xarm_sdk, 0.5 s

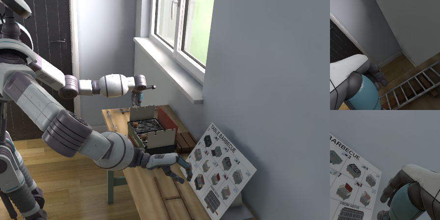R 644 -567 178, 58 -42 -70, 57 -40 71, 19, tips 22 38 153, 30 78 154, 6 78 154. L 787 451 40, 1 3 -100, -7 -100 -3, 58, tips 21 -19 153, 30 -97 155, 6 -97 155. Base. Camera 43 -1601 1053, 38 82 -43, 92 -39 7
right.set_servo_cartesian([644.3, -567.3, 177.8, 134.4, 0.2, 54.7])
right.set_gripper_position(135)
right.move_thumb(21.5, 38.3, 152.8)
right.move_index(29.7, 77.6, 154.4)
right.move_middle(6.0, 77.7, 154.1)
left.set_servo_cartesian([786.7, 450.7, 39.9, -178.2, -0.3, -4.1])
left.set_gripper_position(413)
left.move_thumb(21.0, -19.1, 153.0)
left.move_index(29.9, -97.1, 154.7)
left.move_middle(6.2, -97.5, 154.6)
base.move(0.0, 0.0, 0.0)

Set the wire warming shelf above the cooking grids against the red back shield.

right.set_servo_cartesian([644.9, -568.2, 177.8, 134.4, 0.2, 54.7])
right.move_thumb(21.5, 38.0, 152.7)
right.move_index(29.7, 77.1, 154.5)
left.set_servo_cartesian([786.1, 449.8, 23.1, -178.4, -0.1, -4.1])
left.set_gripper_position(408)
left.move_thumb(21.0, -20.0, 153.0)
left.move_index(29.9, -96.2, 154.7)
left.move_middle(6.2, -96.5, 154.6)
base.move(0.2, 0.0, 0.0)
